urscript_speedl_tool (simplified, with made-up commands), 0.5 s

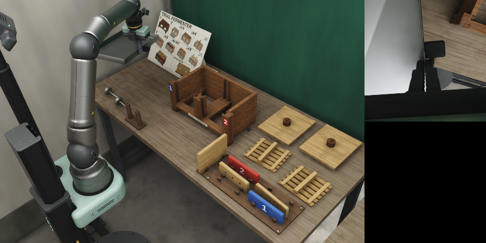R -271 878 1499, -1 100 7, 90 4 -43, 3. Base. Camera 1234, -6 66 75, 100 9 0

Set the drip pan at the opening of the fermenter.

speedl(in_tool([-0.137, 0.017, -0.045, -0.10, -0.04, 0.72]), a=5)
rq_move(255)
set_base([0.000, 0.000, 0.000])
